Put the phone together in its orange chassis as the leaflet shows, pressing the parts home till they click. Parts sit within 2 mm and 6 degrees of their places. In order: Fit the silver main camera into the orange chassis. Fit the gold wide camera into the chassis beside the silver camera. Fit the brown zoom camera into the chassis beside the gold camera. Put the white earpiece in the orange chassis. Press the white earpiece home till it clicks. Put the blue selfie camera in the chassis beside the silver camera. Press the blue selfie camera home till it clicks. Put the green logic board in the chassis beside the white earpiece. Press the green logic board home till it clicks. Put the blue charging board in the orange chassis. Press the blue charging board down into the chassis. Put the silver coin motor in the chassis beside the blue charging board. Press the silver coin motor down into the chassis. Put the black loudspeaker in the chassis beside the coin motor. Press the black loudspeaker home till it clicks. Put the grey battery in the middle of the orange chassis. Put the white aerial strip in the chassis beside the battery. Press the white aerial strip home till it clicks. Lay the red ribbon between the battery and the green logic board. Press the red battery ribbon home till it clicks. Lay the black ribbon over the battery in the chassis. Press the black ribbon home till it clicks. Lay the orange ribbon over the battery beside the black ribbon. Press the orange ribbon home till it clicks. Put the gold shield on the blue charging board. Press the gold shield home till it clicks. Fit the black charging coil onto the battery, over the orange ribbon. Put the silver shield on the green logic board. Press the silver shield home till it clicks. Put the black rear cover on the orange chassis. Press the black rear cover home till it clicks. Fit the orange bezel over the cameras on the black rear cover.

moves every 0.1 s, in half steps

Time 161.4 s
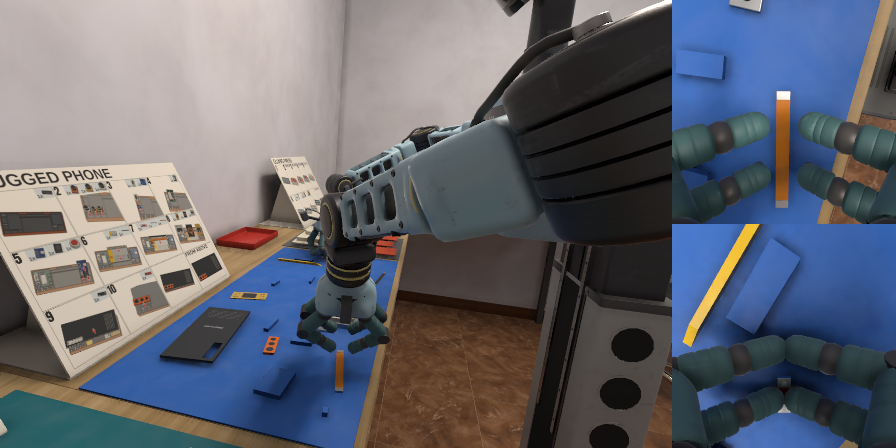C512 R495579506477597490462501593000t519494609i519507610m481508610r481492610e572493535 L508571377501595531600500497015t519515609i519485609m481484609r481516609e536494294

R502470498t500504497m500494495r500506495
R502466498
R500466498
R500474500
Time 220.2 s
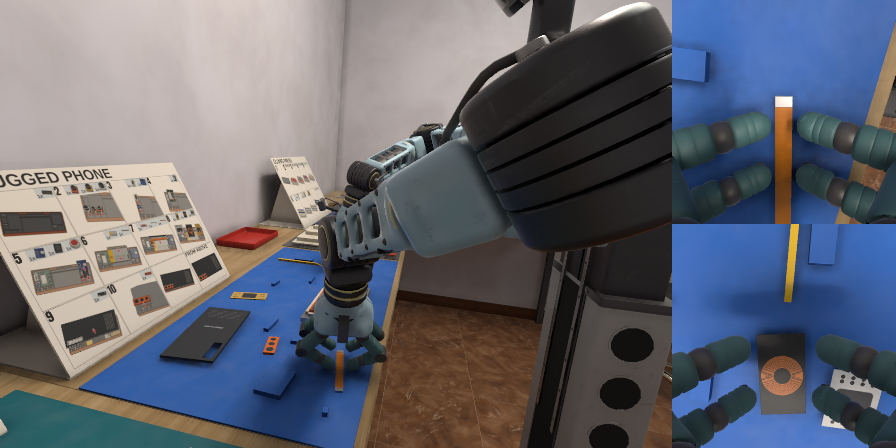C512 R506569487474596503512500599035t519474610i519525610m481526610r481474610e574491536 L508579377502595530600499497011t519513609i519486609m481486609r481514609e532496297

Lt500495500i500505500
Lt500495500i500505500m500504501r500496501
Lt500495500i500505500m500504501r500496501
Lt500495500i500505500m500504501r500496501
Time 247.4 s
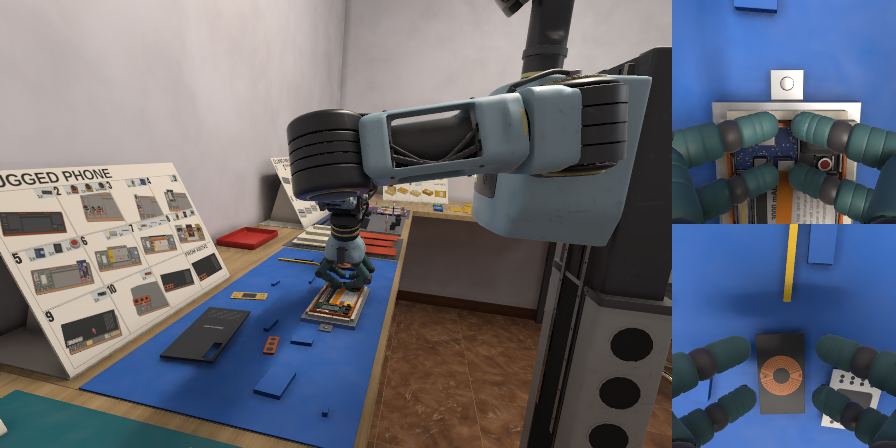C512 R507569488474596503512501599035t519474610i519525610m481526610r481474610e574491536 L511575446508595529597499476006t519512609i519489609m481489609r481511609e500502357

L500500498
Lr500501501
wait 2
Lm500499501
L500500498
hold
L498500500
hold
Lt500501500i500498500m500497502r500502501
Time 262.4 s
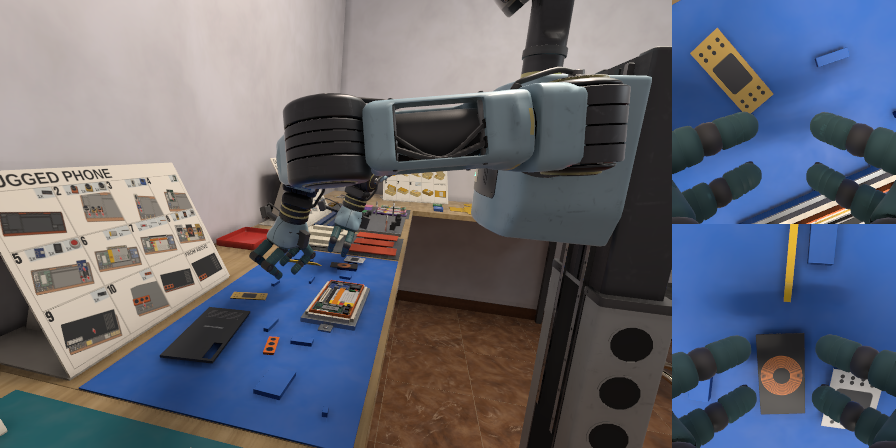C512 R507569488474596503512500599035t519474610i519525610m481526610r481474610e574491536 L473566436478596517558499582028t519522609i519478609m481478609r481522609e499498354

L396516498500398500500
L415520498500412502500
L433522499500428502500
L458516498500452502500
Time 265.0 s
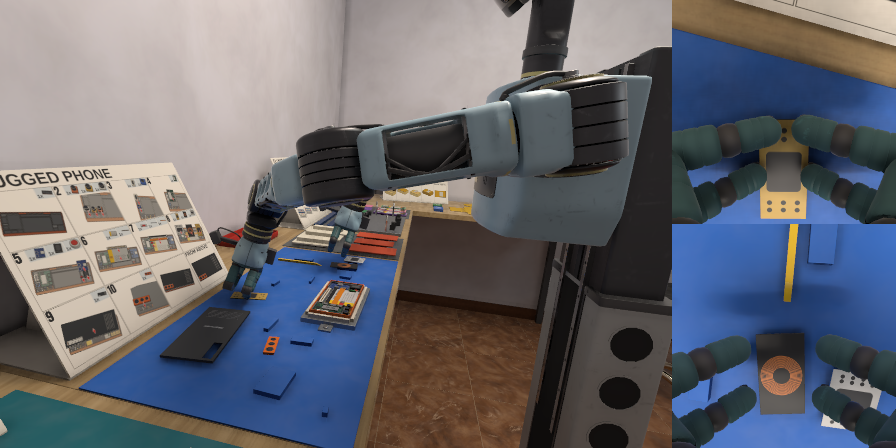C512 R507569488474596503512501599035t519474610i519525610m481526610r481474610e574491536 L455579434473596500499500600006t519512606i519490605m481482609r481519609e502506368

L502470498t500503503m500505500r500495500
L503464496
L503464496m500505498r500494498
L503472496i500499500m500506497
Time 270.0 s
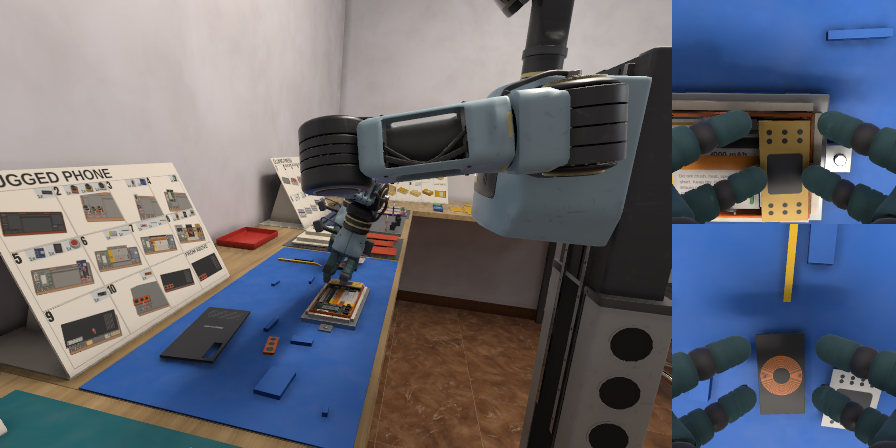C512 R507569488474596503512501599035t519474610i519525610m481526610r481474610e574491536 L506573445473596507524500597036t519526611i519474611m481482606r481519608e502502370

Lm500505497r500495495
Lm500503499r500496497
Lm500502500r500497498
Lm500500501r500498500
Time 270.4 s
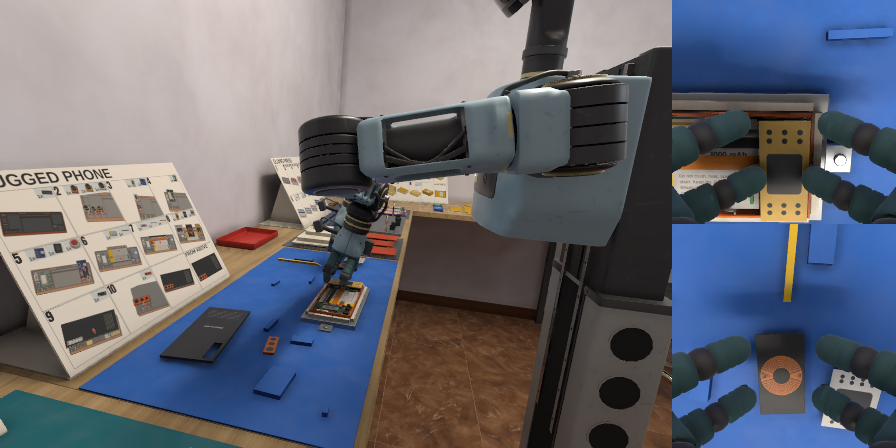C512 R507569488474596503512501599035t519474610i519525610m481526610r481474610e574491536 L506573445473596507524500597037t519526611i519473611m481481607r481519607e502502370

L502498498m500499501r500500501
Lm500497502r500502502
L502494498m500496502r500503502
Lm500494503r500506503
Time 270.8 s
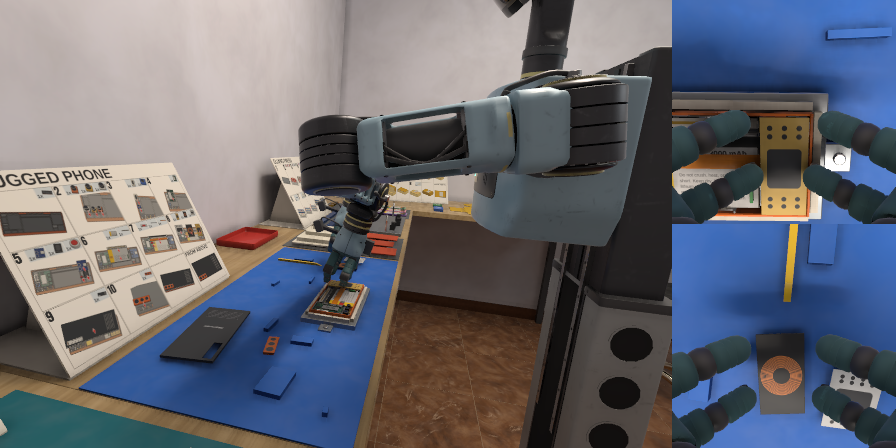C512 R507569488474596503512501599035t519474610i519525610m481526610r481474610e574491536 L506573446473596507524500597037t519526611i519473611m481479609r481520608e502502370

L502492498m500494503r500506503
Lt500496498i500504498m500505500r500495500
L502494498t500490498i500510498m500506499r500494499
L500494498m500508498r500494499
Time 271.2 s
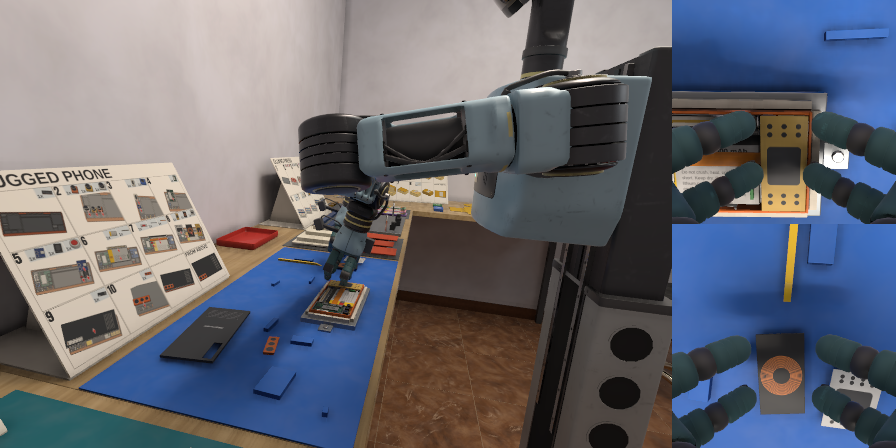C512 R507569488474596503512501599035t519474610i519525610m481526610r481474610e574491536 L506572446473596507524500597026t519521610i519478610m481480610r481519609e502502370

L500494498t500494499i500506499m500506499r500494499
L500494498t500495500i500506500m500505500r500495500
Lt500499499i500501499m500501499r500499499
L502494498t500497499i500504498m500503498r500497498
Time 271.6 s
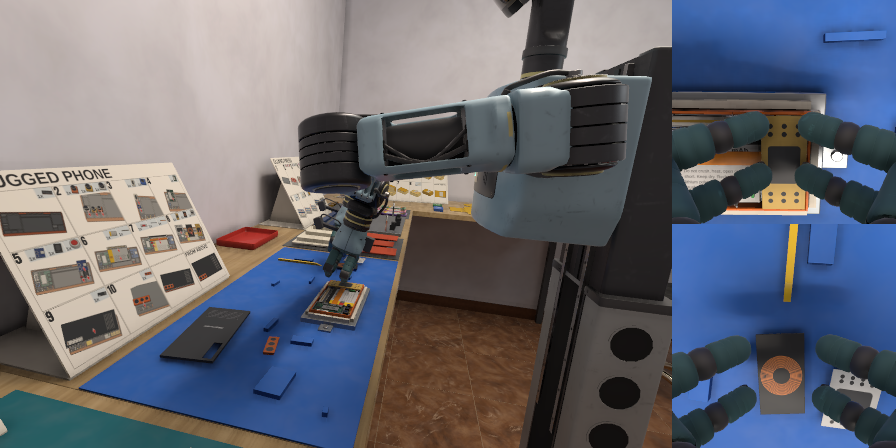C512 R507569488474596503512501599035t519474610i519525610m481526610r481474610e574491536 L506571446473596507524500597015t519515609i519484609m481485609r481515609e501501370

Lt500498500i500503500m500502500r500498500
Lt500498499i500504498m500504498r500496498
L501500496t500496498i500507497m500506497r500494497
L501502496t500500501i500500501m500499501r500501501
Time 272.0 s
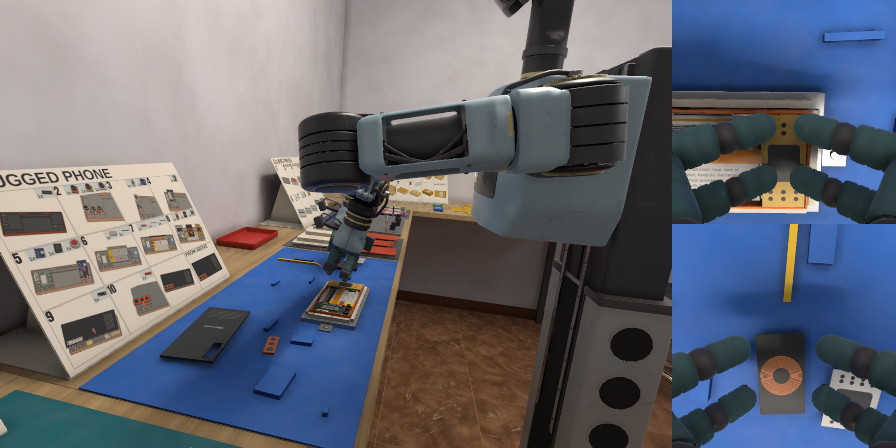C512 R507569488474596503512501599035t519474610i519525610m481526610r481474610e574491536 L506571446473596507524500597007t519512607i519489607m481489607r481511606e501501370

Lt500499500i500502500m500502500r500499500
L502504498t500501501i500498502m500498502r500503502
L502506498
L502510498t500501501i500498501r500501502
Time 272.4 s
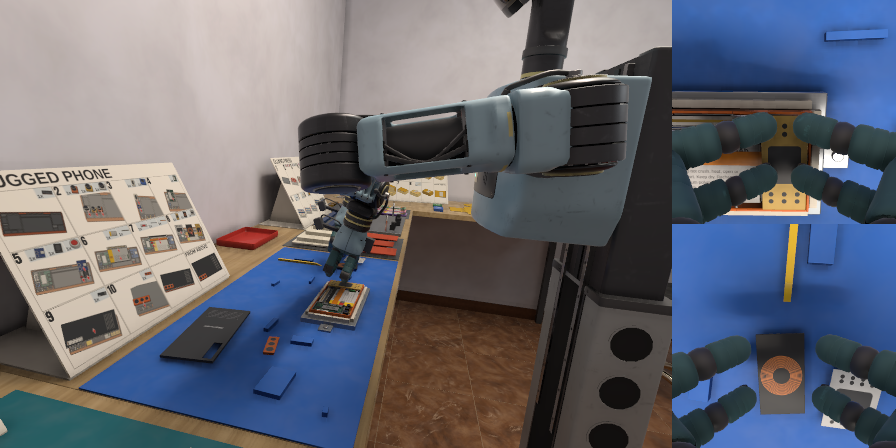C512 R507569488474596503512501599035t519474610i519525610m481526610r481474610e574491536 L506572445473596507524500597009t519513608i519488609m481488608r481513608e501502370

L500516498m500499501r500501501
L500518498
L500516498
hold
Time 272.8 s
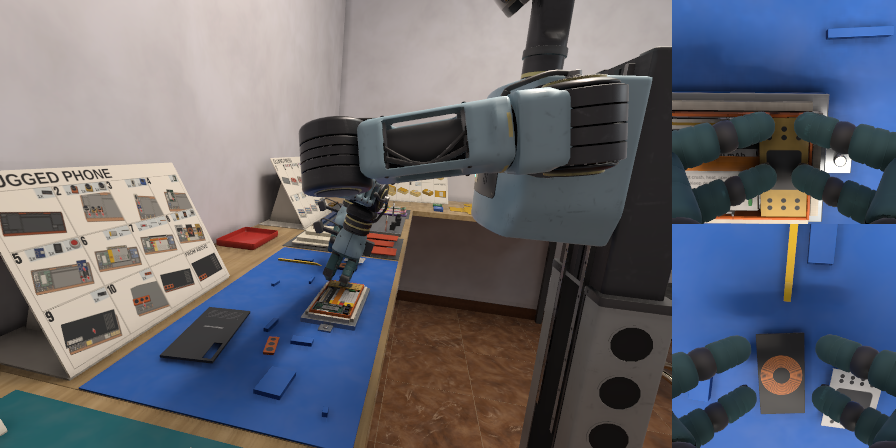C512 R507569488473596503512500599035t519474610i519525610m481526610r481474610e574491536 L506574446473596507524500597010t519513609i519487609m481488608r481513608e502503370

Lm500499501
Lm500499502r500500502
hold
Lr500501503
L501504496m500499503
L501496496r500501503
L499484494500498502500t500506500i500494500m500492503r500508503
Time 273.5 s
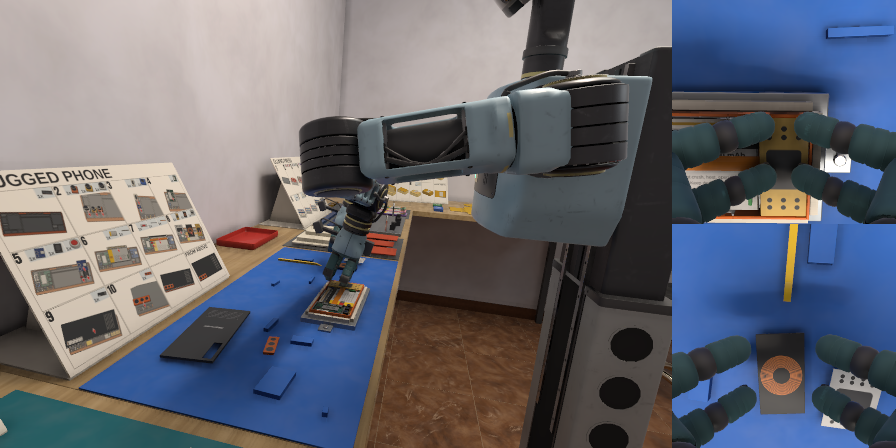C512 R507569488474596503512501599035t519474610i519525610m481526610r481474610e574491536 L506574446474596507524500597010t519513609i519487609m481488609r481513609e502503370

L485468483498484500500t500511500i500488501m500484503r500516503
L468456467499464496500t500505500i500495500m500490501r500509501
L442452442500440492500t500510503i500489503m500489502r500511502
L420456419500420488500t500518514i500479517m500481516r500519516
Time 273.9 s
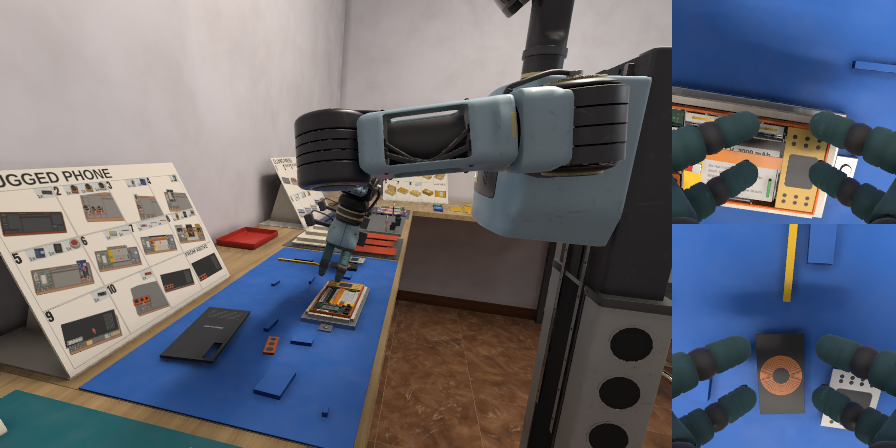C512 R507569488473596503512501599035t519474610i519525610m481526610r481474610e574491536 L501568440475597501504500600031t519524611i519477611m481474612r481525612e501501367

L399462399501406486500t500529521i500473521m500476520r500525520
L385472388503396484500r500520516
L378482383505392485500i500485508m500485508r500515508
L376490380507390485500t500506502i500491503m500491503r500508503
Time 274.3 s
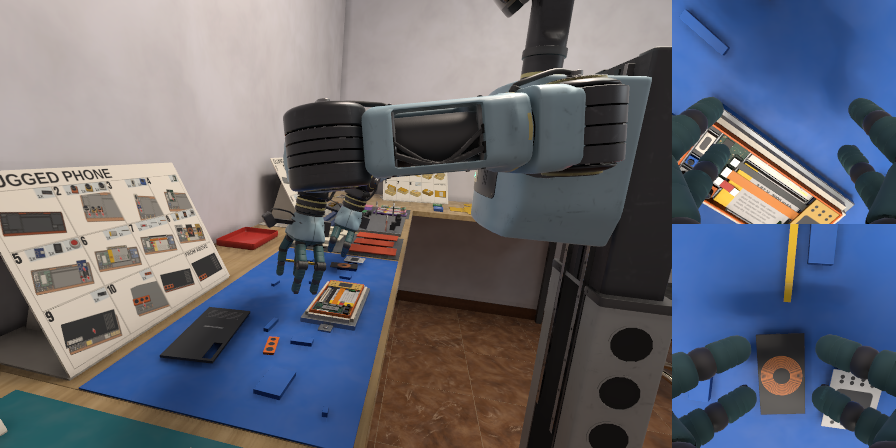C512 R507569488474596503512501599035t519474610i519525610m481526610r481474610e574491536 L483564423486599493451500587083t519551631i519451630m481451631r481550630e499499353

L375500376509390487500m500495501
L377508376511390488500
L384516382512396492500r500501500
L395520392511404494500
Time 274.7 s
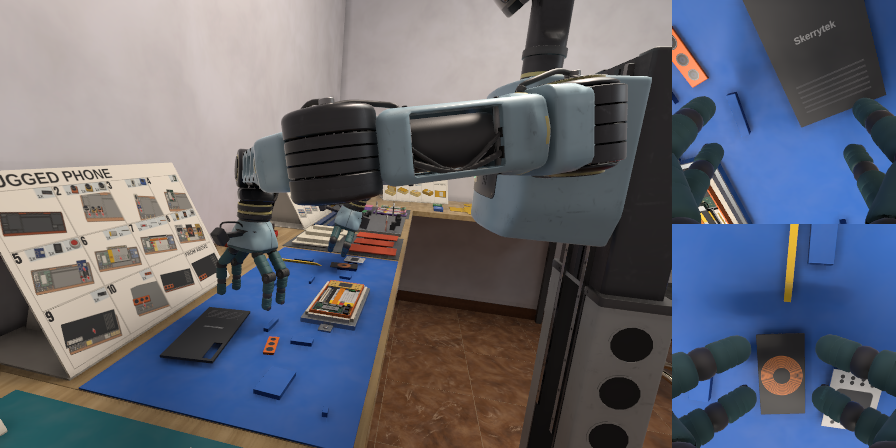C512 R507569488474596503512501599035t519474610i519525610m481526610r481474610e574491536 L464565404497600494411501545090t519553631i519447631m481447631r481553631e501501341

L412524408511418496500
L431526426509434498500
L455518450506456501500
hold
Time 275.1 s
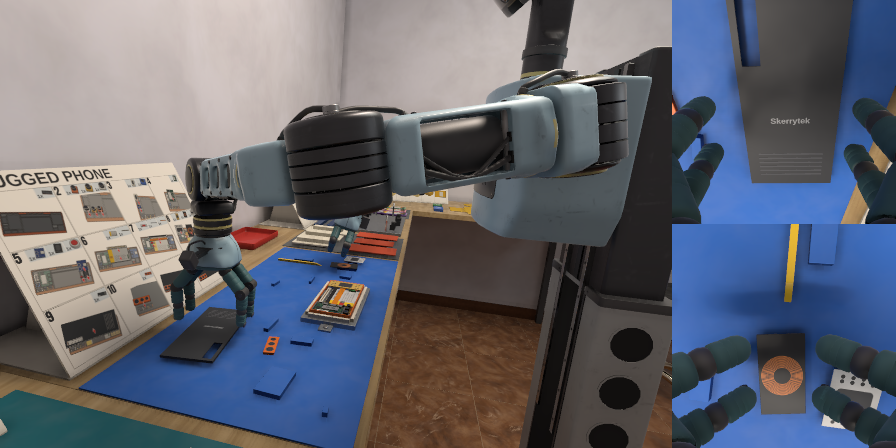C512 R507569487474596503512500599035t519474610i519525610m481526610r481474610e574491536 L454569393501600498401501512090t519553631i519447631m481447631r481553631e503503336

L492504488502490502500
hold
hold
hold
R503514496
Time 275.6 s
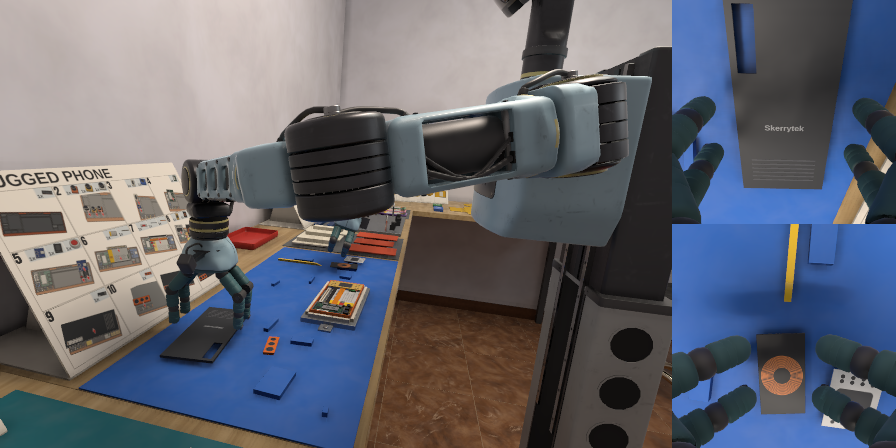C512 R507569488474596503512500599035t519474610i519525610m481526610r481474610e574491536 L453569392500600498400500509090t519553631i519447631m481447631r481553631e503503335

R503528494500498500500 L502498500
R503538494500496500500
R505538495
R503530496
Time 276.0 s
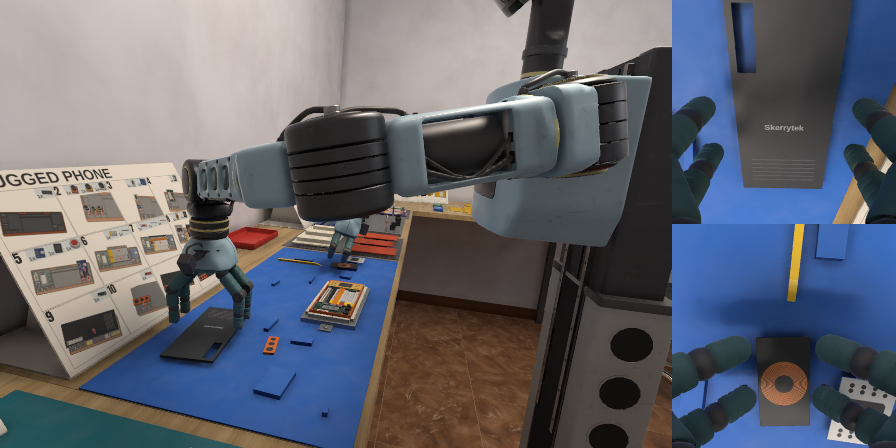C512 R507573487474596502511500599035t519474610i519525610m481526610r481474610e573492536 L453569393500600498400500509090t519553631i519447631m481447631r481553631e503503335

R505522497t500504499i500497499m500497499r500503499
R502514498
R502508498m500497499
R500506498t500503499i500496499m500496499r500504499
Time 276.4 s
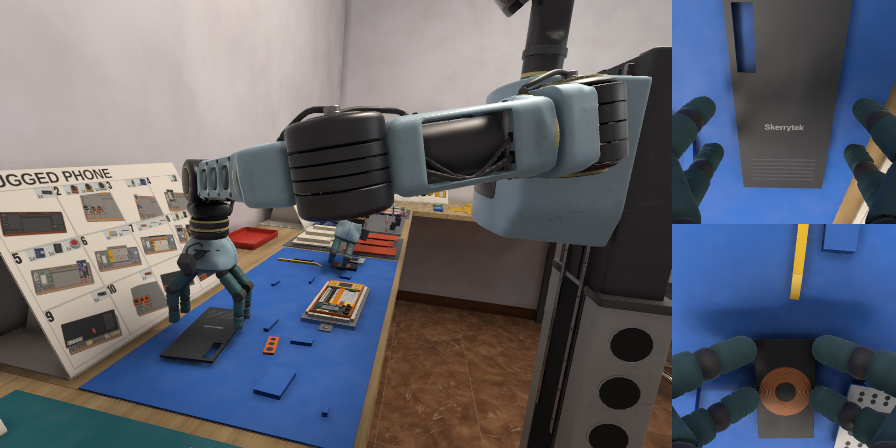C512 R507577487474596502510500599030t519478609i519523610m481523610r481477610e572494535 L453569393500600498400500509090t519553631i519447631m481447631r481553631e503503335

Ri500497498m500497498r500503498
R502504500t500504498i500494497m500494497r500506497
Rt500505497i500492495m500491495r500509495
R502502498t500505497i500492496m500490495r500510495
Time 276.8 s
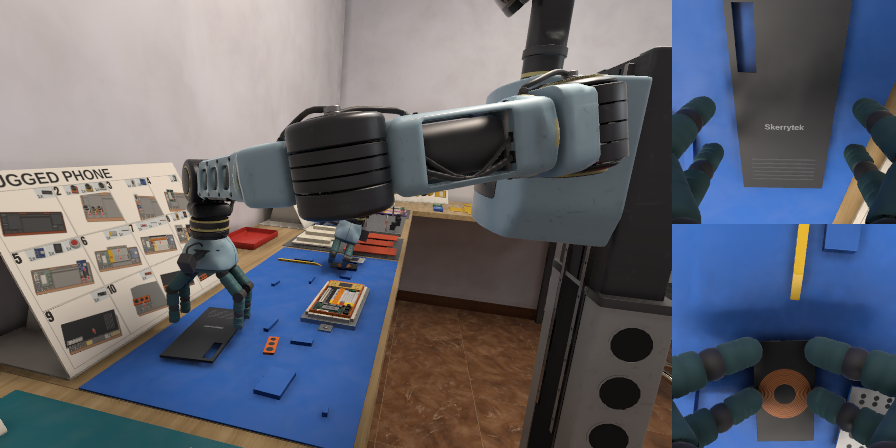C512 R507577487474596502510500599020t519482607i519518607m481522609r481478609e572494535 L453569393500600498400500509090t519553631i519447631m481447631r481553631e503503336

Rt500498501i500502502m500498500r500502500
R502496498t500497502
R502488498m500497501r500502501
R502478500
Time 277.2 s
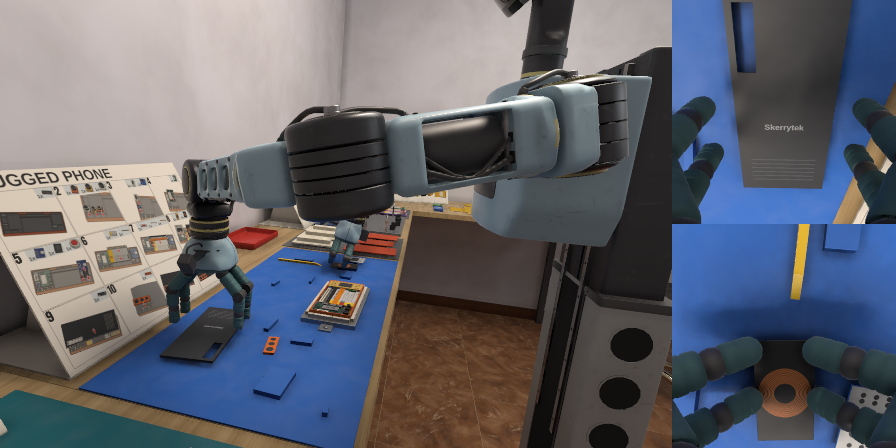C512 R507577487474596502510500599022t519480608i519519608m481522609r481478609e572494535 L453569393500600498400500509090t519553631i519447631m481447631r481553631e503503336

R502468500500500500500m500496500r500503500
R502464500m500496499
R500466498
R500476498m500496498r500504498
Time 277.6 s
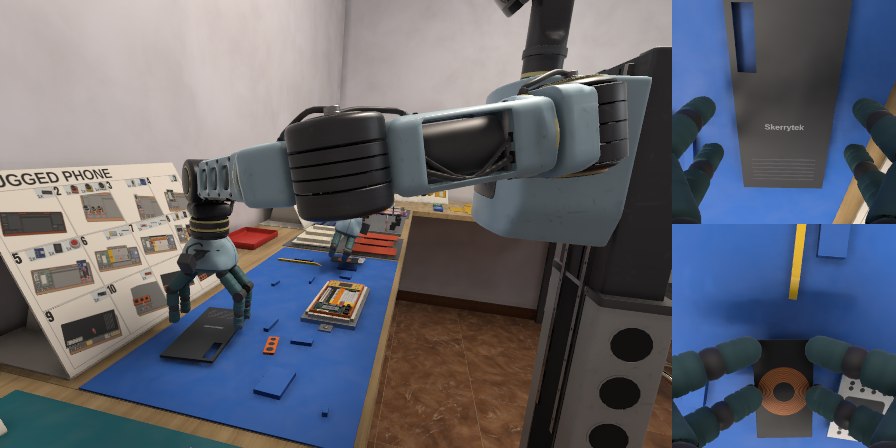C512 R507572487474596502510501600023t519480609i519520609m481521611r481478611e573492536 L453569393500600498400500509090t519553631i519447631m481447631r481553631e503503335

hold
Rm500496497r500505497
Rm500495497
hold
Rm500495496r500506496
R503496496
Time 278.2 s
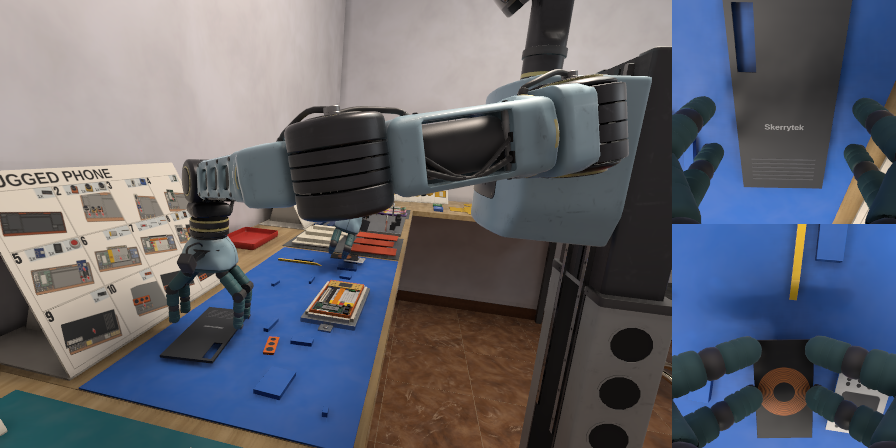C512 R507571487474596502510501599023t519480609i519520609m481521610r481478610e574492536 L453569393500600498400500509090t519553631i519447631m481447631r481553631e503503336

R499490482500502500500m500494496
R499482463r500506496e469492490
R496478434500506500500m500493496e445488481
R495476407500506500500r500507496
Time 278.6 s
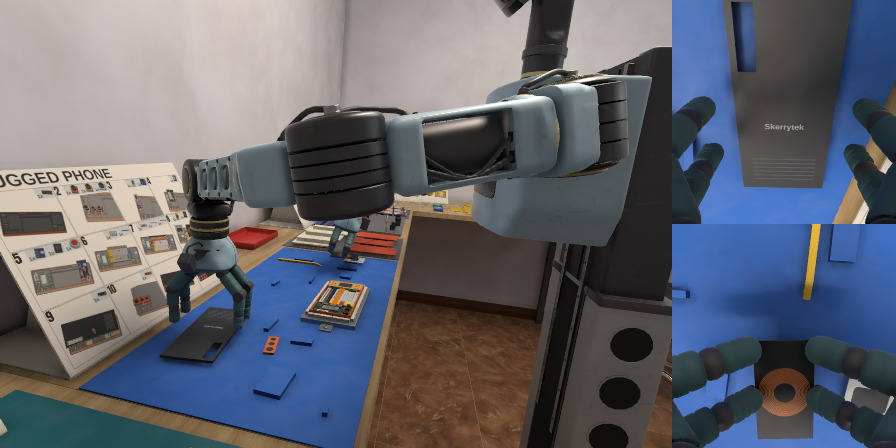C512 R506569482474596502511501599023t519480609i519520609m481522610r481479610e570491535 L453569393500600498400500509090t519553631i519447631m481447631r481553631e503503336

R493482387500508500500
R492486374500508500500m500492496
R491494368500510500500
R491498366498510500500r500508495
